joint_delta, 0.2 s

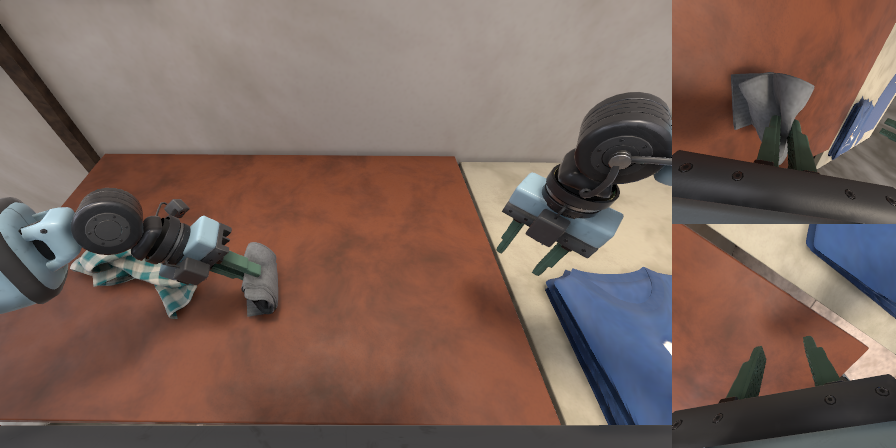R joints 132 59 -114 118 -85 79 -78, 432 -287 960, 0 0 -100, -71 -70 0, 46. L joints 84 59 -75 118 94 -51 56, 437 146 903, 8 -66 -75, 10 -74 67, 10. Torso joints 435. Base. Head 0 50. Camera 175 0 1342, 64 0 -77, 0 -100 0

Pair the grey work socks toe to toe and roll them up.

L442544525481595550370495 B500500500
